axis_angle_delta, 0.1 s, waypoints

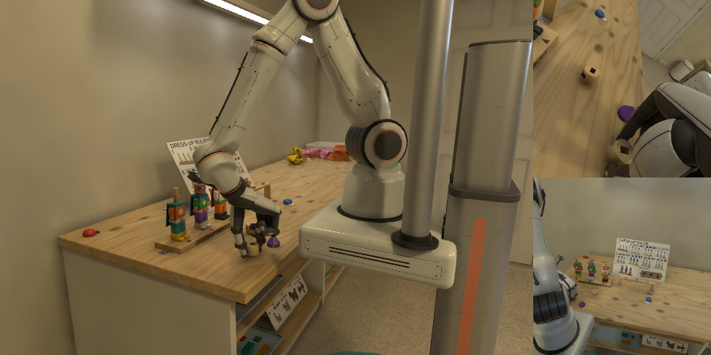R 348 115 23, 0 0 -100, -27 -96 0, 16, tips 22 39 176, 22 91 178, 9 62 104, -14 57 93, -30 55 84. Base. Camera -113 870 415, 47 -86 -21, -88 -48 0

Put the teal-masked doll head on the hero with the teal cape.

position: 0.3 0.0 1.5; rotation: -0.55 -0.13 -0.82 0.4; gripper: 0.1; thumb: 0.1 1.2 -0.3; index: 0.2 -1.0 -0.3; middle: 0.0 -0.1 -0.5; ring: 0.0 0.0 -0.4; little: 0.1 0.1 -0.4
base: 0.1 0.0 0.0
